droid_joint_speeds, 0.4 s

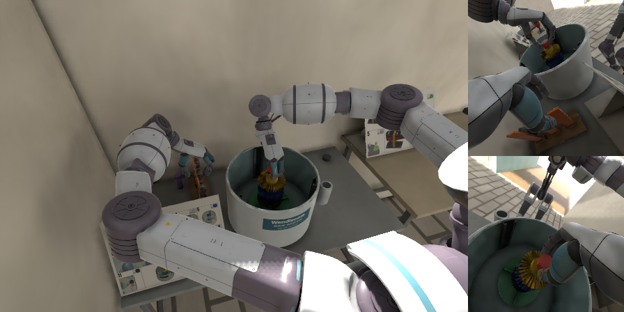R joints 121 5 -99 71 131 -97 -110, 652 152 286, 1 -2 -100, -100 7 -2, 33, tips 22 30 153, 34 83 154, 9 84 154. L joints 123 59 -105 71 134 -77 -86, 757 438 261, -1 0 -100, 2 100 0, 58, tips 22 -19 153, 33 -97 155, 9 -97 154. Torso joints 444. Base. Camera -14 474 1021, 72 -18 -67, -27 -96 -3

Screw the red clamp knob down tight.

[0.10, 0.47, -0.11, 0.60, 0.00, 1.29, 1.61, 0.85, 0.001, 0.012, -0.003, 0.000, -0.006, -0.001, 0.001, -0.004, -0.001, -0.01, 0.00, 0.00, -0.01, 0.00, 0.00, -0.01, 0.51, 0.000, 0.000, 0.000, 0.000, 0.000, 0.000, 0.000, 0.000, 0.000, 0.001, 0.000, 0.000, 0.000]
